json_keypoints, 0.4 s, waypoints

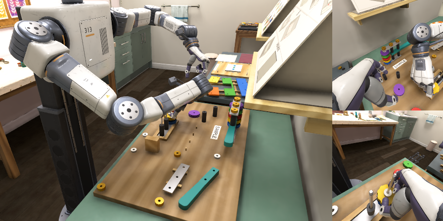R 369 115 63, -37 -21 -90, -50 87 0, 17, tips 17 24 107, 17 69 107, 6 43 71, -10 42 62, -22 39 57. L 434 266 193, -11 -41 -91, -97 26 0, 42, tips 15 -8 125, 15 -86 125, 6 -44 74, -10 -40 66, -21 -39 60. Base. Camera 687 -747 567, -32 83 -46, 93 36 -1
{"right": {"points": [413.6, 140.0, 171.3, 378.3, 98.9, 62.7, 360.1, 130.8, 62.8], "thumb": [17.5, 24.3, 107.0], "index": [17.1, 68.7, 107.5], "middle": [6.4, 43.4, 70.6], "ring": [-9.9, 41.7, 61.8], "little": [-21.9, 39.4, 56.7]}, "left": {"points": [447.2, 315.0, 301.3, 404.2, 273.9, 192.6, 464.3, 258.0, 192.6], "thumb": [14.5, -7.9, 124.6], "index": [14.6, -86.3, 125.5], "middle": [6.4, -43.8, 74.0], "ring": [-9.8, -40.3, 66.1], "little": [-21.1, -38.8, 59.7]}, "base": [0.0, 0.0, 0.000]}

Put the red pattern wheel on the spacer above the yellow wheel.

{"right": {"points": [413.8, 140.0, 199.1, 378.0, 99.7, 90.5, 360.6, 130.0, 90.6], "thumb": [17.2, 25.5, 106.2], "index": [16.9, 68.2, 107.6], "middle": [6.5, 43.7, 73.6], "ring": [-9.9, 41.8, 64.3], "little": [-20.9, 39.0, 59.1]}, "left": {"points": [427.0, 309.0, 307.6, 383.9, 267.9, 198.8, 444.2, 251.9, 198.9], "thumb": [14.6, -7.6, 124.6], "index": [14.6, -86.0, 125.5], "middle": [6.4, -43.8, 73.2], "little": [-20.9, -38.7, 59.8]}, "base": [0.0, 0.1, 0.000]}
